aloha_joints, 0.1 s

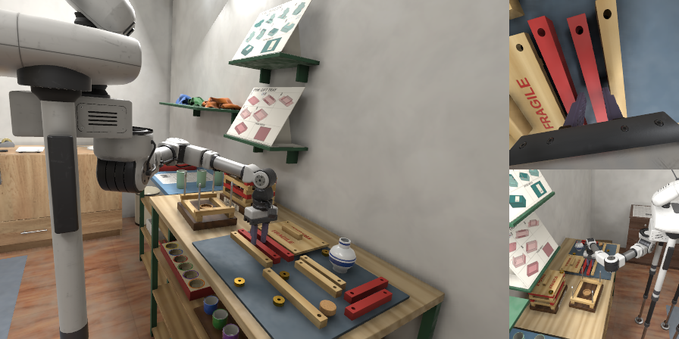R joints -57 90 97 118 93 84 28, 669 -15 37, 0 0 -100, -100 -1 0, 31. Torso joints 644. Base. Camera 116 -753 490, 55 80 -21, 83 -55 9
[-0.992, 1.576, 1.693, 2.062, 1.628, 1.458, 0.490, 0.28, 0.644, 0.000, 0.000, 0.000]

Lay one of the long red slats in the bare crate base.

[-0.992, 1.572, 1.699, 2.059, 1.634, 1.454, 0.492, 0.28, 0.644, 0.000, 0.000, 0.000]
